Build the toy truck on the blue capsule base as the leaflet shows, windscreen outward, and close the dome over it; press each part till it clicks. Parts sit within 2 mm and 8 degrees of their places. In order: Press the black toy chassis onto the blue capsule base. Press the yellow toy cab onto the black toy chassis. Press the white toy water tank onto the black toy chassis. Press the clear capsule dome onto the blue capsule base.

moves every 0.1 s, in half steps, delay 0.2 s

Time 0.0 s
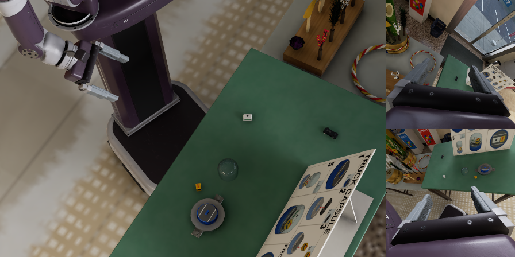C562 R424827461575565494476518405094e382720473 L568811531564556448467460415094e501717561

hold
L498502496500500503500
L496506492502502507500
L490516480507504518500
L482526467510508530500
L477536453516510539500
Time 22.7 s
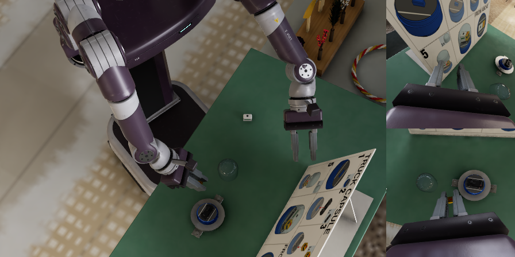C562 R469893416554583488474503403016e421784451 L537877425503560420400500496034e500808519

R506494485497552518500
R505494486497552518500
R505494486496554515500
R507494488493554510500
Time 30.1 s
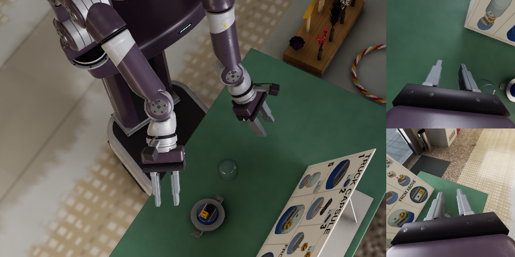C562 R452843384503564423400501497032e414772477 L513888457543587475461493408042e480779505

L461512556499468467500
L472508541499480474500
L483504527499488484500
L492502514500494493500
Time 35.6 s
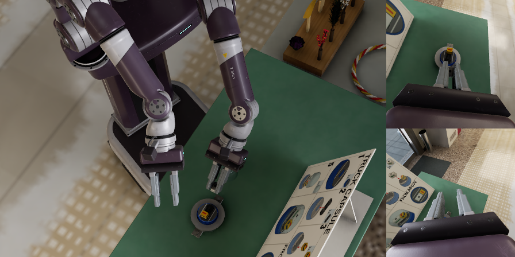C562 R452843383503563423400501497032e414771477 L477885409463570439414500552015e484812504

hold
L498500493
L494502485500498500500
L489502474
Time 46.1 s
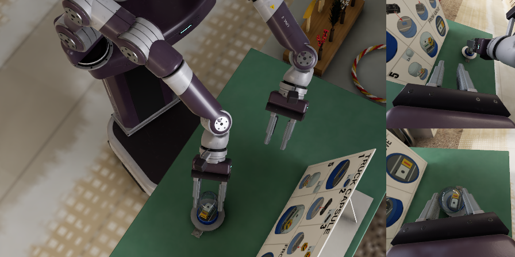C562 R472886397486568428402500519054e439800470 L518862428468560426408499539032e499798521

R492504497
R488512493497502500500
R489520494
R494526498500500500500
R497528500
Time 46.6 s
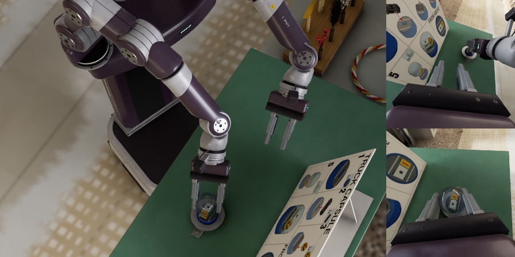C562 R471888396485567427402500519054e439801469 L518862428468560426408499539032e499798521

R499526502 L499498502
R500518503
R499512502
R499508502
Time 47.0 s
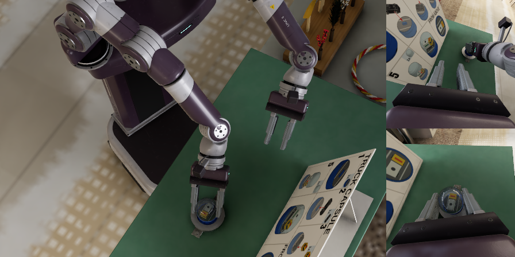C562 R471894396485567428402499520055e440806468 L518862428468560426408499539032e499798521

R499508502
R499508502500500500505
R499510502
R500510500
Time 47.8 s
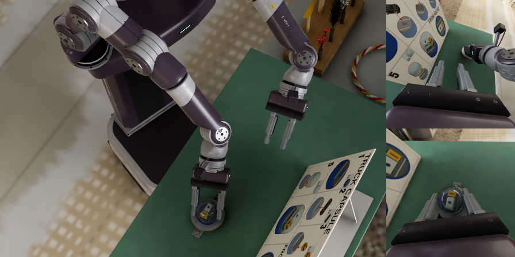C562 R471897396485567427402499520056e441809468 L517862429468560426408499539032e499798521

hold
hold
R499506502
R497500500503500500518
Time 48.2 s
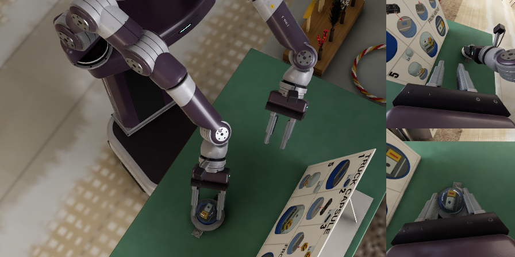C562 R471898396485566427402499520057e441810467 L517862429468560426408499539032e499798521

R497498500
hold
hold
hold
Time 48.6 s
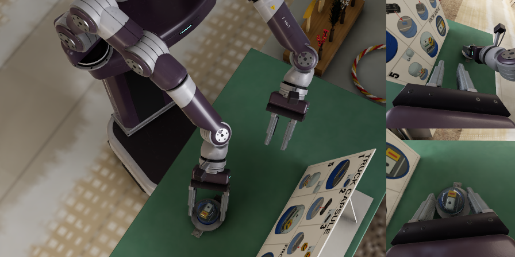C562 R471898396485567428402499520075e441809467 L518862428468560426408499539032e499798521

hold
hold
R499490502
R500476503
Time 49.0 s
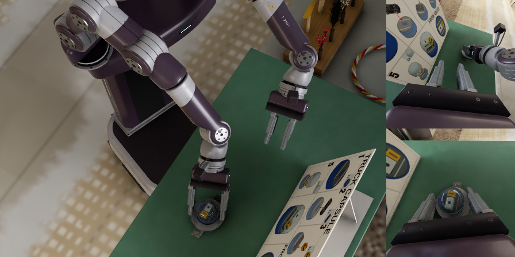C562 R471898396485567428402499520075e441809468 L518862428468560426408499539032e499798521

R501458506
R500444510
R501440528
R506440549
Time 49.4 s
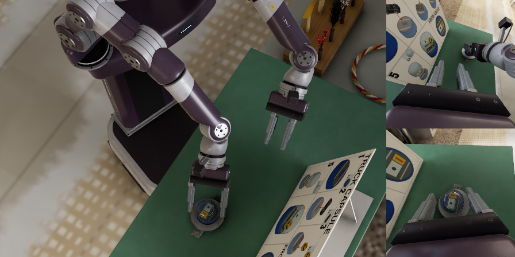C562 R471891397485567427402499520075e440805468 L518862428468560426408499539032e499798521

R510440564
R510442570
R510448564
R508458553
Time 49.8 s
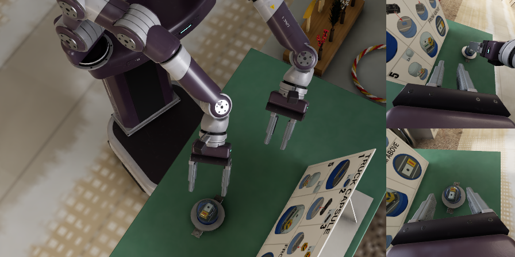C562 R473878407486567427402500519075e438794476 L518862428468560426408499539032e499798521

R505472536
R503482522
hold
R498496503
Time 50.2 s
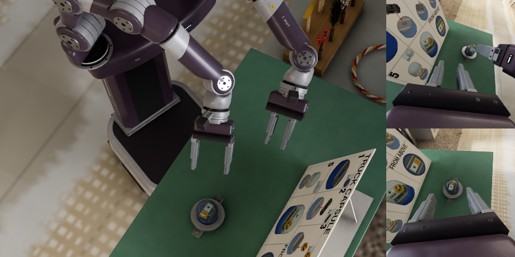C562 R475871417485567427402500519075e436787483 L518862428468560426408499539032e499798521

hold
hold
hold
hold
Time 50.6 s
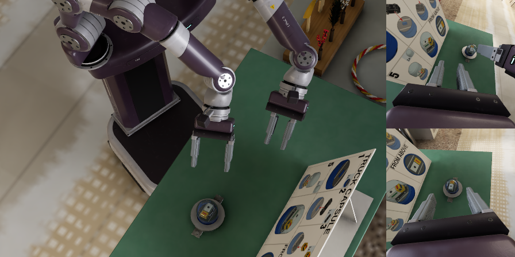C562 R475870418485567427402499520075e436786483 L518862428468560426408499539032e499798521

hold
hold
hold
hold
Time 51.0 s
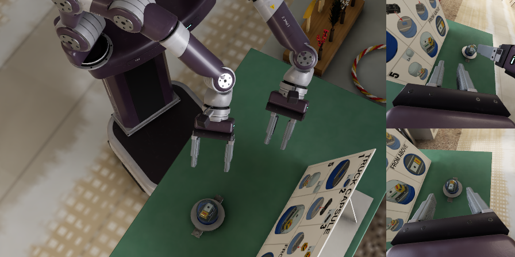C562 R475870418485567427402499520075e436786483 L518862428468560426408499539032e499798521

done
